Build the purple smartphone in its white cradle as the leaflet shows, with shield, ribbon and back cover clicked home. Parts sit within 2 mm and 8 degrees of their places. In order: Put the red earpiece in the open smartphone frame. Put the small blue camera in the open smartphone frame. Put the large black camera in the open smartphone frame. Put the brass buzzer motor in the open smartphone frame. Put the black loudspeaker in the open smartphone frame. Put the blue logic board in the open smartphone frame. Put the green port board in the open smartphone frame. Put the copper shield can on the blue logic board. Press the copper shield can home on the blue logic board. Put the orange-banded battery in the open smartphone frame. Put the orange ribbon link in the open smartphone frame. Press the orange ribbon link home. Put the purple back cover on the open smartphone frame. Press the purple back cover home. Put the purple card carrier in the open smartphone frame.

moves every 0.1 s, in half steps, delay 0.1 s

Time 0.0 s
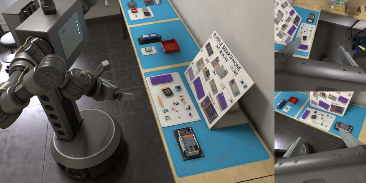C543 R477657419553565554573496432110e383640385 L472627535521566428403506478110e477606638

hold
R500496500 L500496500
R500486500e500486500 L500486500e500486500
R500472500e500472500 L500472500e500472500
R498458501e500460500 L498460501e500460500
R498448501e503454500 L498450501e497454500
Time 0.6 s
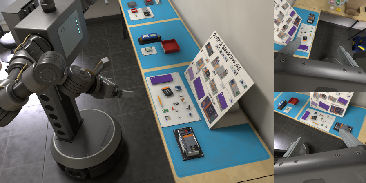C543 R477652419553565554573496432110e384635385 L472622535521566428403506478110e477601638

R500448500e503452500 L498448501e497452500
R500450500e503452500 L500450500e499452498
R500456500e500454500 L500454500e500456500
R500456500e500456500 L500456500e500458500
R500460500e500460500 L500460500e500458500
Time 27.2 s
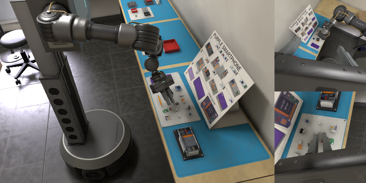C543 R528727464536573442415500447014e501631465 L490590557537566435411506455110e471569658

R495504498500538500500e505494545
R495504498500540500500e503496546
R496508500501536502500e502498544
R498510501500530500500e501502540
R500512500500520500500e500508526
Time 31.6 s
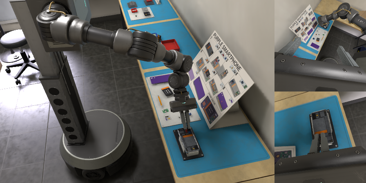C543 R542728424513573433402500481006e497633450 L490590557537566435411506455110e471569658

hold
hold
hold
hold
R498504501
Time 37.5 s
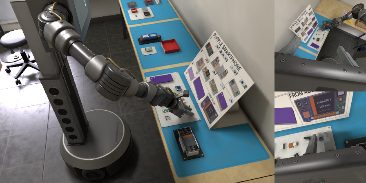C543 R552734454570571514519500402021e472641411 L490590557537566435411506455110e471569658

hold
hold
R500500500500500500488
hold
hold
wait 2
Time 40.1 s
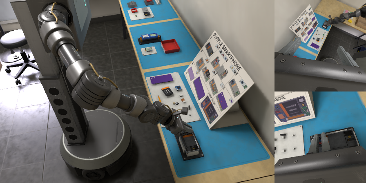C543 R546728424570571512517500402010e455636397 L490590557537566435411506455110e471569658

R503504501
R503508501
R503510501
R501510502
R500508500
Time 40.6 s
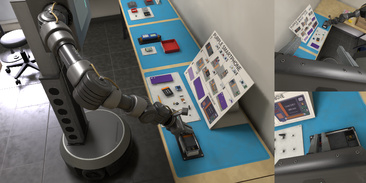C543 R546730424570571512517500402010e456637398 L490590557537566435411506455110e471569658

hold
R500502500
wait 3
R498500501500500500505
hold
hold
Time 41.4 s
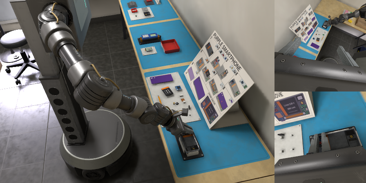C543 R546731424570571512517500402010e456637398 L490590557537566435411506455110e471569658

hold
hold
hold
R500486500
R500474504500498500509
R497466529500492500500
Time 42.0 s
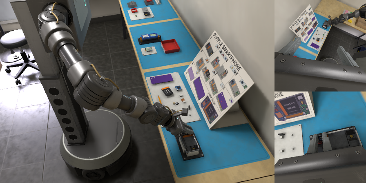C543 R546729424570571512517500402021e456636397 L490590557537566435411506455110e471569658

R491468559500484500500
R486482589501476502500
R483496610499472503500
R483504621499468503500e538504526
R482506623501468502500e541502529
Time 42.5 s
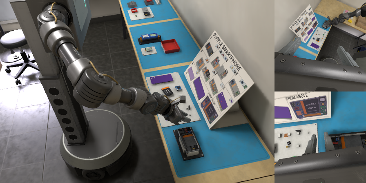C543 R543725444566571524535500406024e459634399 L490590557537566435411506455110e471569658

R481506621501468502500e543506532
R481510620500470500500e544510536
R485514603500474500500e540514536
R488520578501480502500
R493524542499488503500
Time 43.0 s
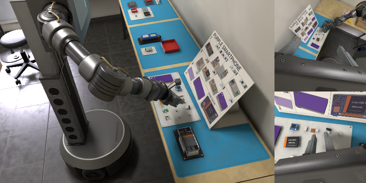C543 R539727472557572540557500418024e470637408 L490590557537566435411506455110e471569658

R498522516
R499514503500498500500
hold
hold
hold
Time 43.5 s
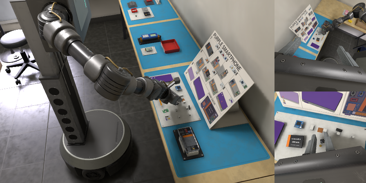C543 R539731476555572542560500420024e471639410 L490590557537566435411506455110e471569658

R500506500
R500512500
R500518500500502500500
R500518500
R500518500
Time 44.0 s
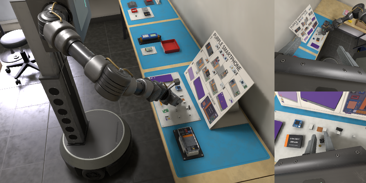C543 R539734476555572541559500420024e471641410 L490590557537566435411506455110e471569658

R500514500
R500510500
hold
R500502500
R500500500499500498487
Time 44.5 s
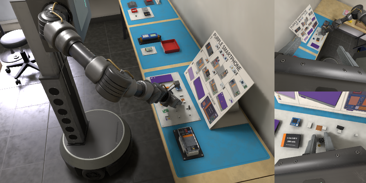C543 R539737476555572541560500420024e471643411 L490590557537566435411506455110e471569658

hold
R500500500500500500500
hold
hold
hold
R500488500
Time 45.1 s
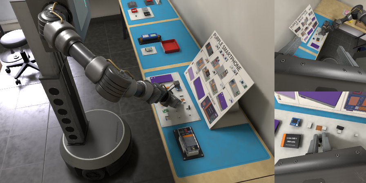C543 R539737476556572541560500420013e471643411 L490590557537566435411506455110e471569658

R499474496
R503458480500506500500
R507452458500512500500
R514460428500520500500
R518474403500526500500e468476468
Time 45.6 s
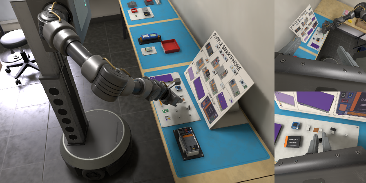C543 R540727468559572537553500415013e467637406 L490590557537566435411506455110e471569658

R520486387500530500500e463482467
R521490384500532500500e465486471
R519492385500532500500e469490476
R519492389500530500500
R516500404500526500500
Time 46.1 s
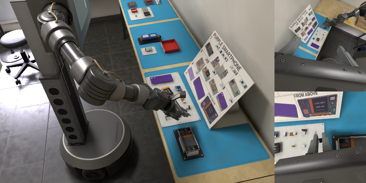C543 R545725439566572520529500404013e459633399 L490590557537566435411506455110e471569658

R514508426500520500500
R508518454500512500500
R504520483
R501514497499502498500
hold
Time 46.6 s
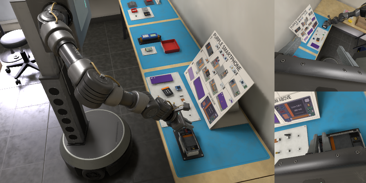C543 R547728429568572514519501402013e457635398 L490590557537566435411506455110e471569658

hold
hold
hold
R499504503499500503500
R499508503
R501508502
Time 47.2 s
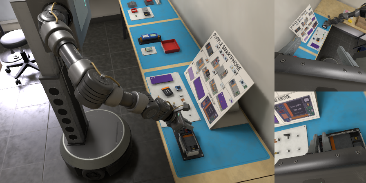C543 R547729429568572513519500402013e458636399 L490590557537566435411506455110e471569658

R500506500
hold
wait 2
R501500502500500500505
hold
R500500500
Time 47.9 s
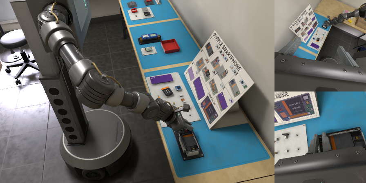C543 R547730429568573513519500402013e458636399 L490590557537566435411506455110e471569658

hold
hold
hold
R499488503
R498476507
R491470527
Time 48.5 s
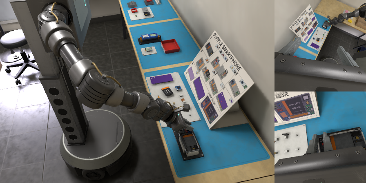C543 R547728429568573513519500402018e458635398 L490590557537566435411506455110e471569658

R484476552500502500500
R477486578499504498500e514498509
R473498595499504498500e524504516
R470506604500504500500e534512525
R470508604502506499500e538518530
